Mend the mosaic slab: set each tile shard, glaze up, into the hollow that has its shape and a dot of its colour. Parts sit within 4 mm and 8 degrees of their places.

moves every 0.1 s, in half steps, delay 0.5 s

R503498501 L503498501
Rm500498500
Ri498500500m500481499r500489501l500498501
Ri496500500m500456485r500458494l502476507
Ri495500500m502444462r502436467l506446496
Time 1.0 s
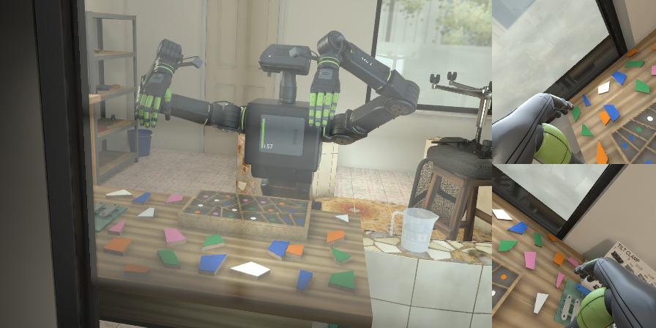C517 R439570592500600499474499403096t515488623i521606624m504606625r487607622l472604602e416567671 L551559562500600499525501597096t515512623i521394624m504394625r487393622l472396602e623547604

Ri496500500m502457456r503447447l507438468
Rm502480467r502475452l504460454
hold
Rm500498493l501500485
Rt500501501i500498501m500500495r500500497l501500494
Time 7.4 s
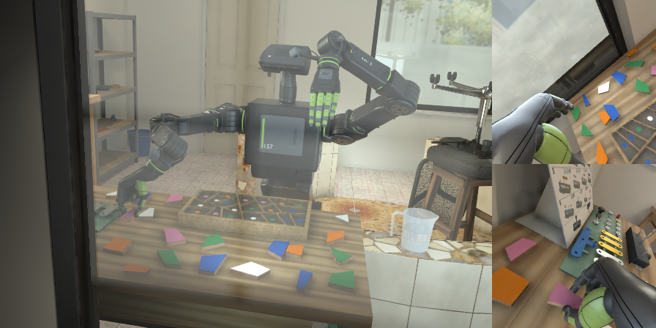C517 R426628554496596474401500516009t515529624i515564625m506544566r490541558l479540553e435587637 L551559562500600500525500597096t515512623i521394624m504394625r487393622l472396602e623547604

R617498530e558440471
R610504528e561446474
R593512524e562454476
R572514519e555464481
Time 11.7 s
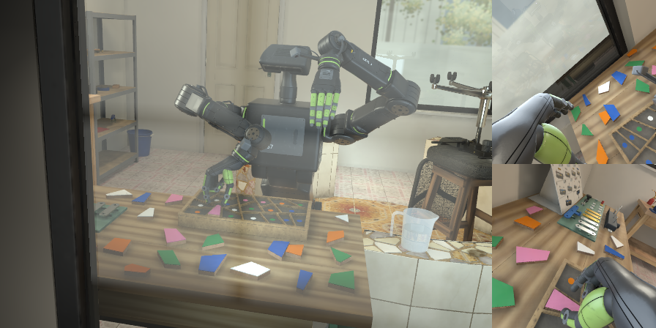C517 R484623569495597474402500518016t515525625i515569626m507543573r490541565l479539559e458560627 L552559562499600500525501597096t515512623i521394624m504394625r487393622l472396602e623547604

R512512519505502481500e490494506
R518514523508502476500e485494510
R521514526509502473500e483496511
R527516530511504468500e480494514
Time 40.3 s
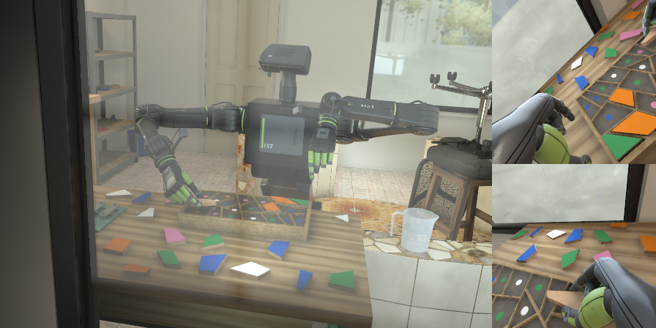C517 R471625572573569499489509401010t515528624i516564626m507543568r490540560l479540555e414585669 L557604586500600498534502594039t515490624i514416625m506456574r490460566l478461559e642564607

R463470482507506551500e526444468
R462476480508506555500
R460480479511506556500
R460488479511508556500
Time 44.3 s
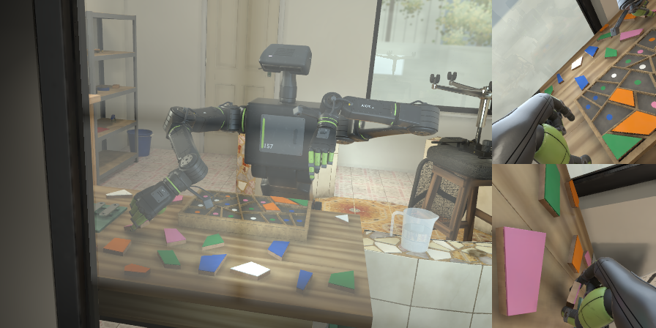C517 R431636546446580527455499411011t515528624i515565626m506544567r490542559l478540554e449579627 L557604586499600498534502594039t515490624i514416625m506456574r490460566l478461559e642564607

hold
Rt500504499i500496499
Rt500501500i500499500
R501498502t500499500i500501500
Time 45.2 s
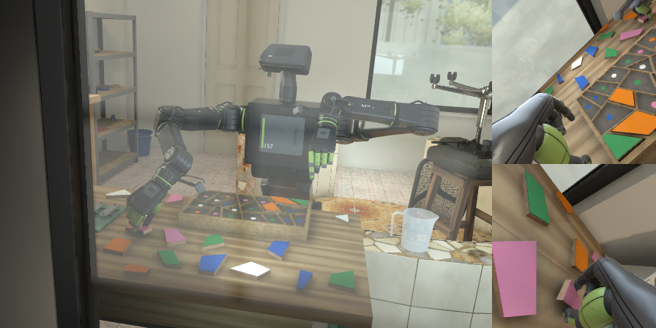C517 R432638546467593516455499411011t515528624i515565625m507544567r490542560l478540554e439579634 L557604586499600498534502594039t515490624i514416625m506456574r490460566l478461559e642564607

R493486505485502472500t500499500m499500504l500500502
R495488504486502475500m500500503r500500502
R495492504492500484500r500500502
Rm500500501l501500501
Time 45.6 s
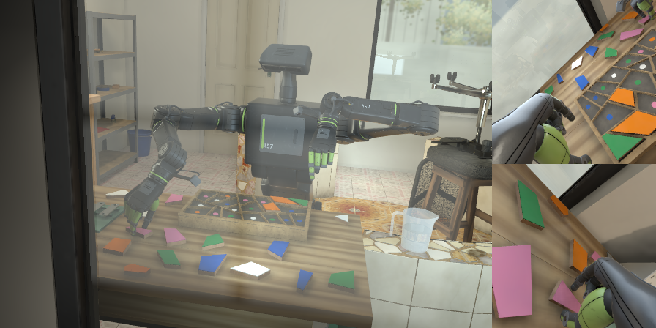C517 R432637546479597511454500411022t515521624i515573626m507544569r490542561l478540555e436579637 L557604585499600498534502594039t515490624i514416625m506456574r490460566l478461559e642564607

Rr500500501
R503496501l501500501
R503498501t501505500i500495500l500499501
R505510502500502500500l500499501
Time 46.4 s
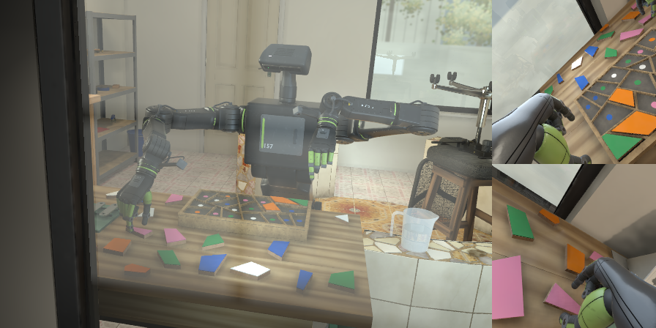C517 R431635546500600500454500411025t514518624i515575626m506543574r490540566l479540558e429581644 L557604586500600498534502594039t515490624i514416625m506456574r490460566l478461559e642564607

Rt500504500i500494500
Rt500505500i500494500
Rt500503499i500496499
Rt500507498i501492497m500500498r500501498l501500499
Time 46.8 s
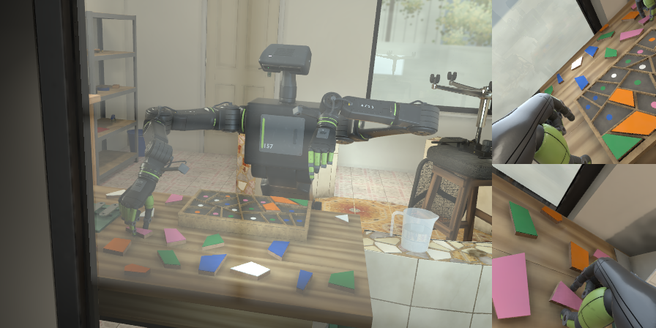C517 R432638546500600499453499412016t515524624i515569626m506543574r490540566l478539559e429582644 L557604586500600498534502594039t515490624i514416625m506456574r490460566l478461559e642564607

Rt501512497i502488496m500500497r500500497l501500497
Rt501512497
R501494502t501513497m500500497r500500497
R503480503500502500500m500500497r500500497l501500498
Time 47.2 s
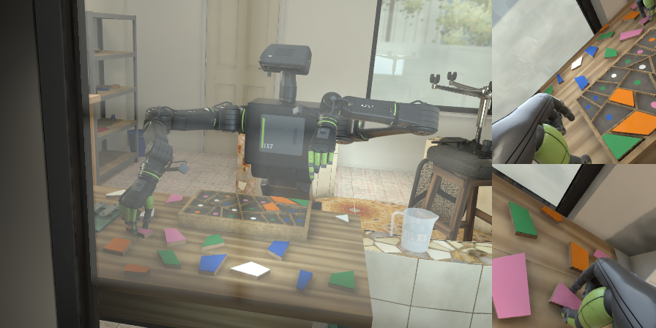C517 R432638546499600499453499412012t515527625i515564626m506543574r490540566l478539559e429582644 L557604586500600498534502594039t515490624i514416625m506456574r490460566l478461559e642564607

R513464506500508500500m500500497l501501498
R536448516500524500500m500500497r500500497l500501498
R564438527500540500500m500500497l500500498
R586444533500556500500
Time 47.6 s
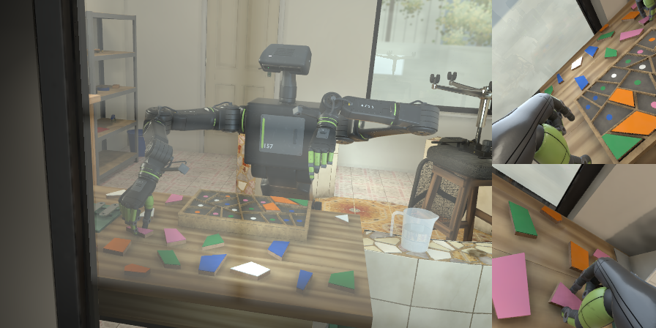C517 R432638546499600499453499412011t515527624i515563625m506543571r490540563l479539557e429582644 L557604586500600498534502594039t515490624i514416625m506456574r490460566l478461559e642564607

R599456539502568499500m500500497r500501498l500501498
R607470544503574501500
R612478547501576502500
R615490548500576500500m500501498r499501498l500501499e589474442
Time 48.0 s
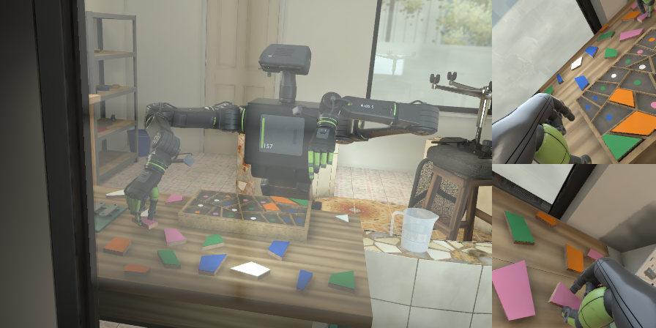C517 R437630549500600499442499418011t515527624i515563625m506544568r490540560l479540554e429579644 L557604586500600498534502594039t515490624i514416625m506456574r490460566l478461559e642564607

R610500545502574499500e600462448
R592508539502564499500e594466459
R571514533502552499500r500502499e576480470
R544520524502534499500e550492480
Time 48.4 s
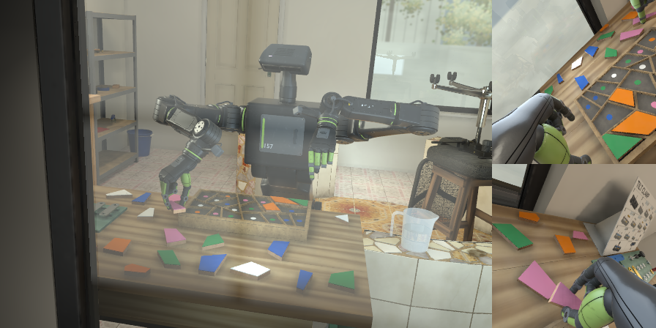C517 R458622557500600499410499456011t515527624i515563625m506544565r490541558l479541552e438571636 L557604586500600498534502594039t515490624i514416625m506456574r490460566l478461559e642564607

R522518513502518499500e530500488
R507512506e513502495
R501504504
hold
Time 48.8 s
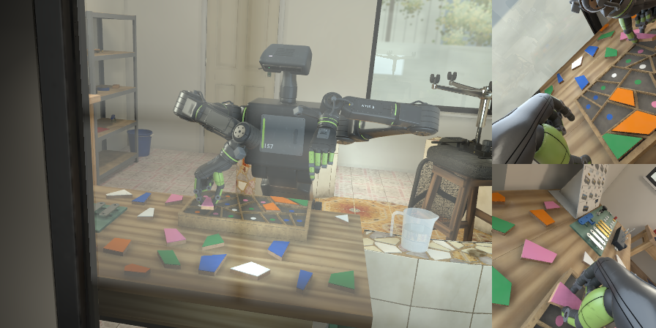C517 R479623566500600499400500504011t515527624i515563625m506545563r490541556l478542551e457565626 L558604586499600498534502594039t515490624i514416625m506456574r490460566l478461559e642564607

hold
hold
hold
R496498501
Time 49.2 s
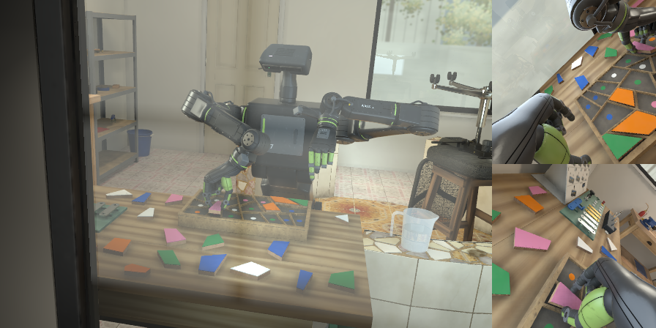C517 R484627568500600500401500516011t515527624i515563625m506545563r490543556l478542551e464564623 L557604586500600498534502594039t515490624i514416625m506456574r490460566l478461559e642564607

hold
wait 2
R496502501498502501500t501509498i501491498l500500499
R494508502t501507498i501493498
R494510502t500506499i500494499m500500501r500500501l500500501
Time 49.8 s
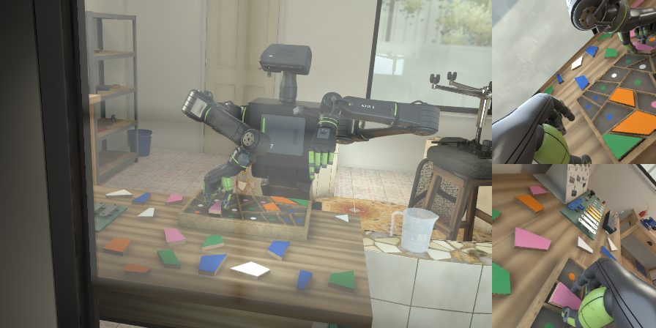C517 R484626568500600501401500516011t515527624i515563625m506545563r490543556l478542551e464564623 L557604586499600498534502594039t515490624i514416625m506456574r490460566l478461559e642564607

R496506501t500505499i500495499m500500503r500499502l501499502
Rt500504499i500496499m500499504r500499503l501499503
Rm500499504r500499503l501499503
Rt500503499m500499503r500499503
Ri500497499m500500503r500499503l500499502
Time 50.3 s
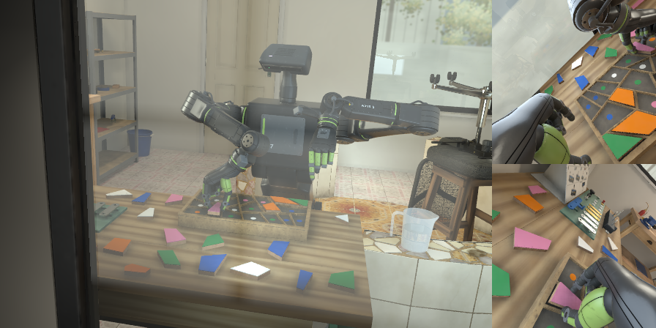C517 R483628568500600500401500517012t515527624i515564626m506545563r490543556l478542551e464564623 L557604586499600498534502594039t515490624i514416625m506456574r490460566l478461559e642564607

Rt500502500m500500502
Rt500501500i500499500m500500499r500500499l500500499
R499494503499500498500t500499500i500501500
R499478503t500497500i500503500
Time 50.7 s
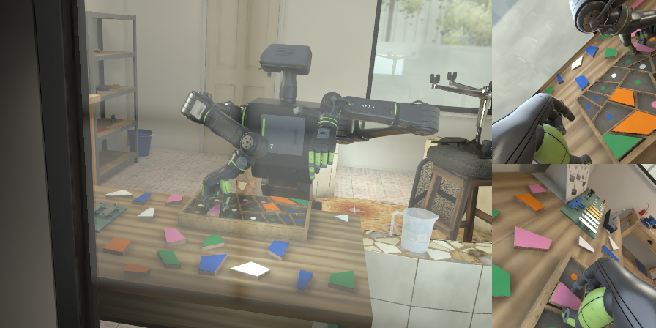C517 R483629568500600500401500517012t515527624i515564626m506544567r490542559l479540554e464565623 L557604586499600498534502594039t515490624i514416625m506456574r490460566l478461559e642564607

R494456507t500495500i500505500r500501499
R479428519500496500500t500485500i500517500m500500502r500500502l500500502e482454524
R460406535500494500500t500485500i500518500r500499504e468424545
R440394551500492500500m500500506r500499505e460404567
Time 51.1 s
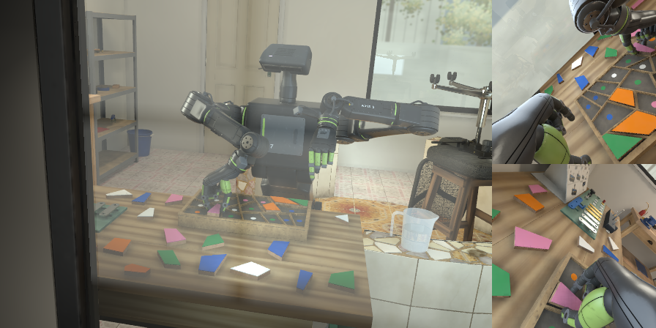C517 R483629568499600500401500517012t515526625i515565626m507543569r490541561l478540555e464565623 L557604586499600498534502594039t515490624i514416625m506456574r490460566l478461559e642564607

R430394562500490500500t500495500i500505500r500499504l500500502e457402583
R428398562500488500500i500501500m500500504e452422587
R433402558502488499500r500500502e450446582
R440418551502490499500l500500502
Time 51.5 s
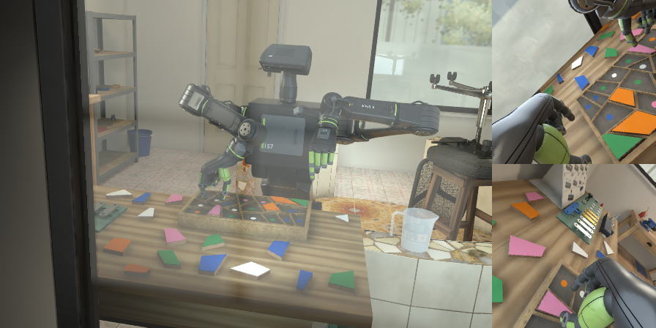C517 R480617570500600500401500515027t515517625i515575626m507543568r490541560l478540555e462560626 L558604585499600498534502594039t515490624i514416625m506456574r490460566l478461559e642564607

R450434543500492500500
R465452531l501499502
R478468521501496502500
R491484510
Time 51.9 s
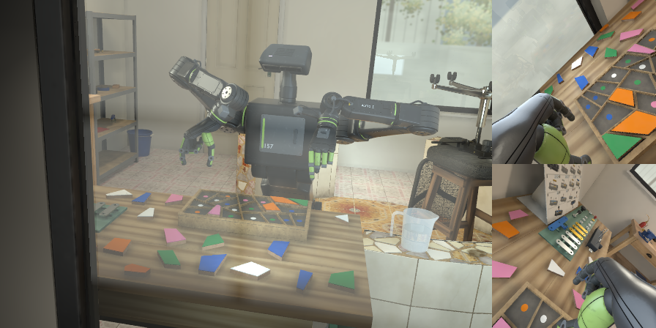C517 R466595582500600499400500507039t515509625i515584626m507543573r490540565l478540557e452540642 L557604586499600498534502594039t515490624i514416625m506456574r490460566l478461559e642564607

hold
hold
hold
hold
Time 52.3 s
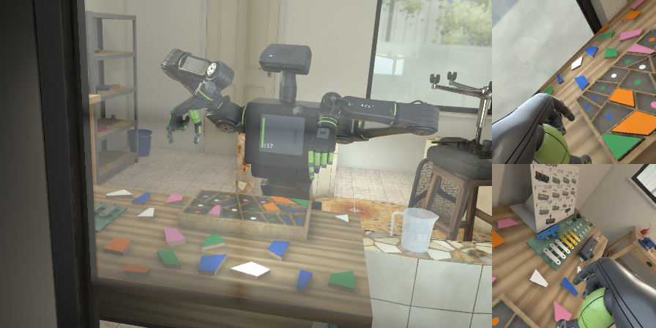C517 R456583590501600499400501502039t515509625i515584626m507543574r490540566l478539559e444535655 L557604586499600498534502594039t515490624i514416625m506456574r490460566l478461559e642564607

hold
hold
R503502501499502496500
R508506499497502493500
R514512499493504488500e498500505
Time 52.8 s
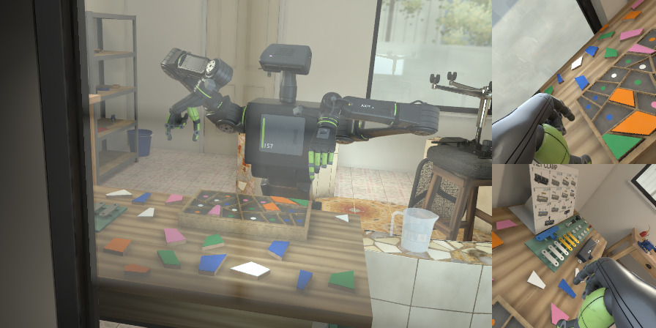C517 R456582591500600500400500501039t515509625i515584626m507543574r490540566l479539560e443534657 L557604586499600498534502594039t515490624i514416625m506456574r490460566l478461559e642564607

R521518498491506482500e497498508
R526520496491508476500e492502507
R533524496488510470500e490506506
R541528495486512465500e487506510
R550526496487518460500e487506510
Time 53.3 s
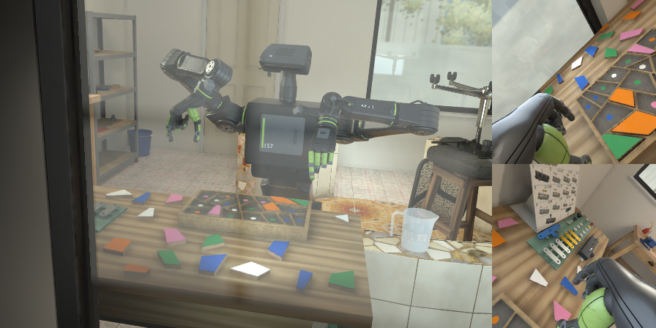C517 R457583590503600498400504502039t515509625i515584626m507543574r490540566l479539560e443535656 L557604586499600498534502594039t515490624i514416625m506456574r490460566l478461559e642564607

R559522497486524454500e485506510
R565518496486528447500e482510514
R569512495488534442500e481510516
R573504495491542437500e481512516
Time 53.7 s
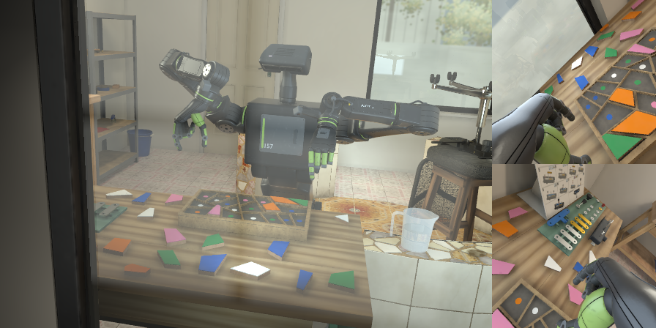C517 R464588589522597490403523508039t515509625i515584626m507543574r490540566l479539560e441535658 L557604586499600498534502594039t515490624i514416625m506456574r490460566l478461559e642564607

R573492495495548431500e479512517
R572482493500554427500e477514518
R567470489506560422500e477514518
R559462486513566418500e476516520
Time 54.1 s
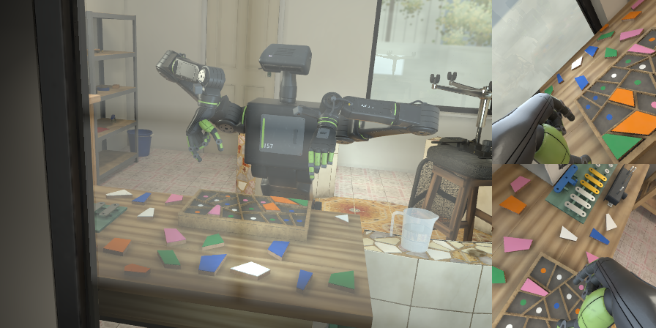C517 R477592587547585476416552518039t515509625i515584626m507543574r490540566l479539560e438536660 L557604586499600498534502594039t515490624i514416625m506456574r490460566l478461559e642564607

R544454481521572415500e476518520
R527448477528576412500e474520523
R511446474535576407500e474520523
R497446469537576406500e476520522
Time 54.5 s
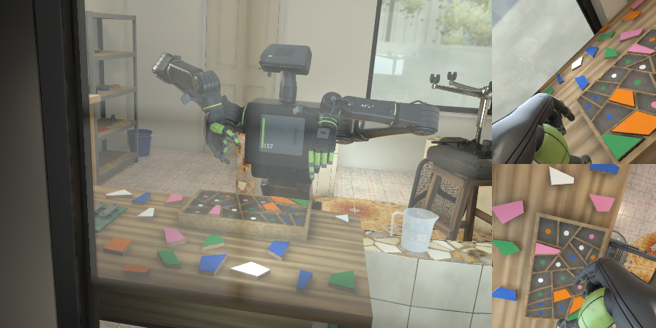C517 R495589584570549449469586540039t515509625i515584626m507543574r490540566l479539560e434539664 L557604586499600498534502594039t515490624i514416625m506456574r490460566l478461559e642564607

R481446462534574412500e481518518
R468446457530570418500e486514514
R457450455525568422500e489510511
R444464460525568426500
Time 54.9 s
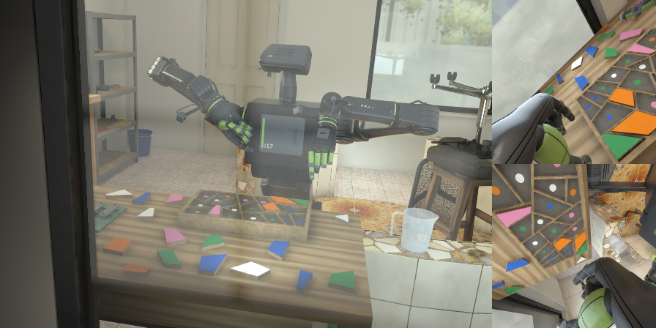C517 R503580579559522422539577551039t515509625i515584626m507543574r490540566l479539560e429542668 L557604586499600498534502594039t515490624i514416625m506456574r490460566l478461559e642564607

R432482468528568429500
R423498478532568432500
R418516489535570435500
R419532501536570439500e494506507
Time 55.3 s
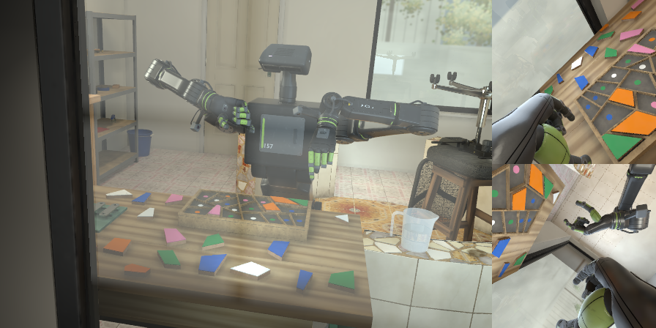C517 R498569570522518404595519525039t515509625i515584626m507543574r490540566l479539560e426545672 L557604586500600498534502594039t515490624i514416625m506456574r490460566l478461559e642564607

R423548517538568444500e491512505
R427560533540566448500
R434564545540566453500
R444562554539566457500
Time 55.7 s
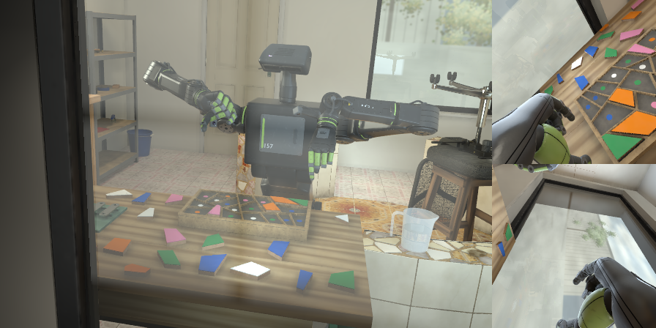C517 R481566562484542411586462467039t515509625i515584626m507543574r490540566l479539560e424546673 L557604586500600498534502594039t515490624i514416625m506456574r490460566l478461559e642564607

R453552557535566458500e499502498
R462536551528568457500
R469524546521570460500
R474514542515568466500
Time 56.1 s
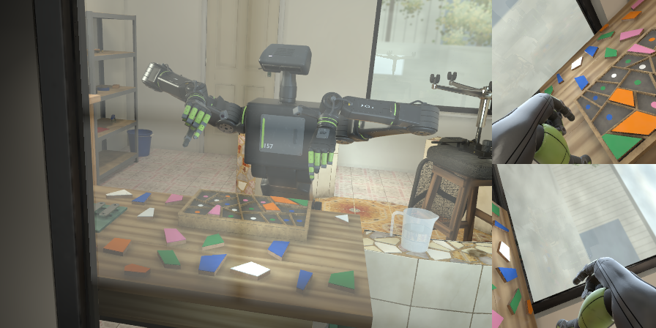C517 R464579566471575440538452421039t515509625i515584626m507543574r490540566l479539560e422548675 L557604586500600498534502594039t515490624i514416625m506456574r490460566l478461559e642564607

R478508543513566472500e508496486
R482504543510564475500e506498487
R484504543509558479500e506498487
R487500539509552486500e506494489
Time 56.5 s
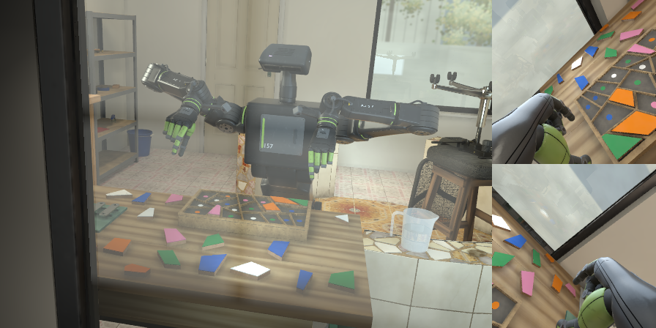C517 R455589577477593471488467406039t515509625i515584626m507543574r490540566l479539560e422549676 L557604586500600498534502594039t515490624i514416625m506456574r490460566l478461559e642564607

R491498538509546490500e506494489
R492496535506542493500e505496492
R493496533504536494500e503498492
R496496527505530496500e504498494
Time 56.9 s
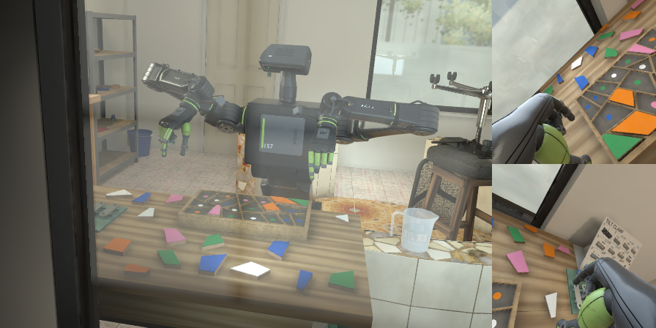C517 R450593589492599490434487426039t515509625i515584626m507543574r490540566l479539560e423548674 L557604586500600498534502594039t515490624i514416625m506456574r490460566l478461559e642564607

R498496522506524498500e504496494
R498496518504518499500e502498495
R499496513502510499500
R499498509500506500500
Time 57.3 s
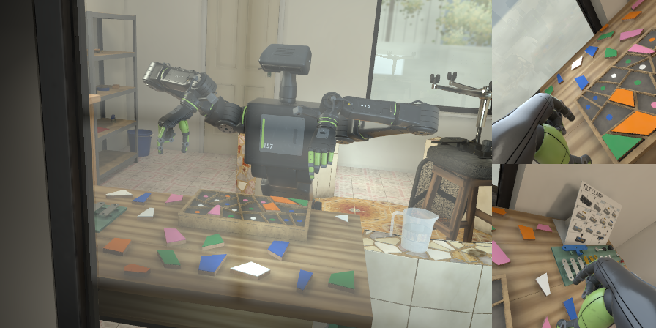C517 R447593596498600497413497451039t515509625i515584626m507543574r490540566l479539560e424547672 L557604586500600498534502594039t515490624i514416625m506456574r490460566l478461559e642564607

R500498504500502500500
hold
hold
hold
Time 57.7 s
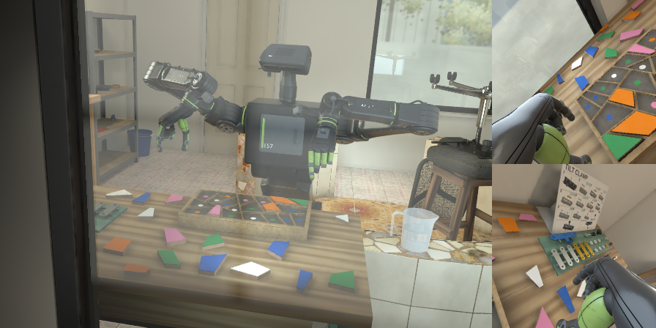C517 R447593600500600500406500465039t515509625i515584626m507543574r490540566l479539560e425547671 L557604586500600498534502594039t515490624i514416625m506456574r490460566l478461559e642564607

hold
R503496503
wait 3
R503516507498504501500 L503484503502500499500
R503540514498508501500 L510468505502498499500
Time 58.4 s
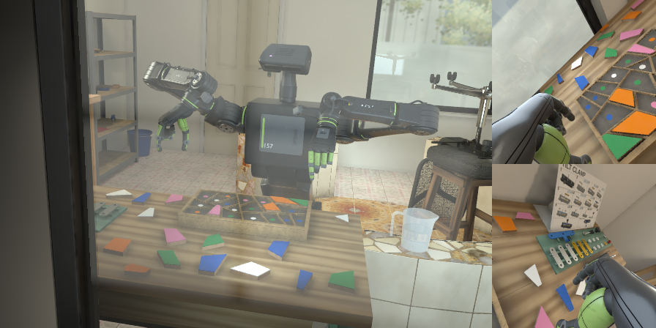C517 R447593601500600500405500468039t515509625i515584626m507543574r490540566l479539560e425547671 L557604586500600498534502594039t515490624i514416625m506456574r490460566l478461559e642564607

R503572525500516500500 L529448508500494500500
R503598531500520500500 L550436513500488500500
R505612535500522500500e490534480 L573432517499482498500
R505614535500524500500e494536474 L587434520499478498500
R505602530500520500500e496534474 L592442522500478500500
